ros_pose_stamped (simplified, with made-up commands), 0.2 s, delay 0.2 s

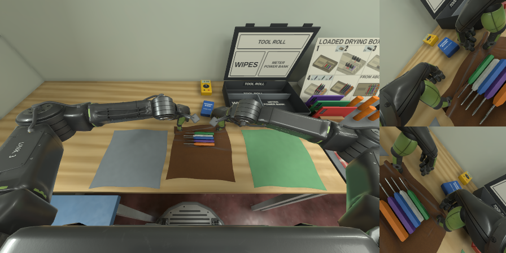R 479 -124 14, 1 0 -100, 93 37 1, 21, tips 16 33 122, 21 67 124, 4 71 125, -13 68 122, -27 70 110. L 492 29 14, 1 -1 -100, -93 37 -1, 52, tips 16 -12 124, 21 -78 125, 4 -79 125, -13 -79 122, -28 -80 109. Base. Head 0 52. Camera 97 -1 504, 61 0 -79, 0 -100 0
right_pose: {position: {x: 0.4786, y: -0.1237, z: 0.0137}, orientation: {x: 0.563, y: 0.826, z: 0.003, w: 0.003}}
right_gripper: {position: 0.0208}
right_thumb: {thumb_x: 0.0161, thumb_y: 0.0329, thumb_z: 0.1219}
right_index: {index_x: 0.0208, index_y: 0.0669, index_z: 0.1243}
right_middle: {middle_x: 0.0041, middle_y: 0.0706, middle_z: 0.1246}
right_ring: {ring_x: -0.0126, ring_y: 0.0680, ring_z: 0.1218}
right_little: {little_x: -0.0275, little_y: 0.0700, little_z: 0.1096}
left_pose: {position: {x: 0.4915, y: 0.0291, z: 0.0144}, orientation: {x: -0.560, y: 0.829, z: -0.005, w: 0.000}}
left_gripper: {position: 0.0516}
left_thumb: {thumb_x: 0.0157, thumb_y: -0.0118, thumb_z: 0.1241}
left_index: {index_x: 0.0211, index_y: -0.0784, index_z: 0.1253}
left_middle: {middle_x: 0.0040, middle_y: -0.0785, middle_z: 0.1253}
left_ring: {ring_x: -0.0128, ring_y: -0.0789, ring_z: 0.1218}
left_little: {little_x: -0.0277, little_y: -0.0803, little_z: 0.1094}
base: {forward: 0.0000, left: 0.0000, turn_left: 0.000}
head: {pan: 0.002, tilt: 0.909}

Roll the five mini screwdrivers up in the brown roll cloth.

right_pose: {position: {x: 0.4781, y: -0.1242, z: 0.0120}, orientation: {x: 0.563, y: 0.826, z: 0.002, w: 0.002}}
right_gripper: {position: 0.0268}
right_thumb: {thumb_x: 0.0157, thumb_y: 0.0268, thumb_z: 0.1235}
right_index: {index_x: 0.0208, index_y: 0.0680, index_z: 0.1245}
right_middle: {middle_x: 0.0041, middle_y: 0.0686, middle_z: 0.1256}
right_ring: {ring_x: -0.0126, ring_y: 0.0640, ring_z: 0.1218}
right_little: {little_x: -0.0275, little_y: 0.0660, little_z: 0.1096}
left_pose: {position: {x: 0.4905, y: 0.0299, z: 0.0111}, orientation: {x: -0.559, y: 0.829, z: -0.004, w: 0.000}}
left_gripper: {position: 0.0319}
left_thumb: {thumb_x: 0.0156, thumb_y: -0.0263, thumb_z: 0.1232}
left_index: {index_x: 0.0211, index_y: -0.0720, index_z: 0.1243}
left_middle: {middle_x: 0.0040, middle_y: -0.0751, middle_z: 0.1243}
left_ring: {ring_x: -0.0128, ring_y: -0.0725, ring_z: 0.1219}
left_little: {little_x: -0.0277, little_y: -0.0753, little_z: 0.1094}
base: {forward: -0.0001, left: 0.0000, turn_left: 0.000}
